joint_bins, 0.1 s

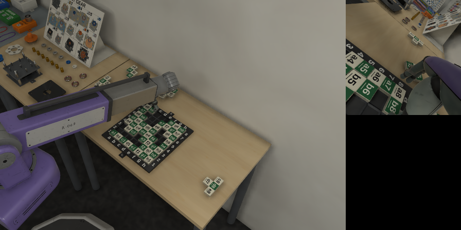R joints 19 76 185 37 -85 -104, 664 -100 843, -2 1 -100, 20 98 0, 69, tips 14 6 122, 24 89 123, 6 90 123, -9 31 76, -18 32 68. Torso joints 702. Base. Camera -172 -684 1907, 59 32 -74, 50 -87 2

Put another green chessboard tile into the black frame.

125 129 130 129 131 130 189 128 128 128 128 128 128 128 128 128 128 128 128 128 128 128 128 128 128 128
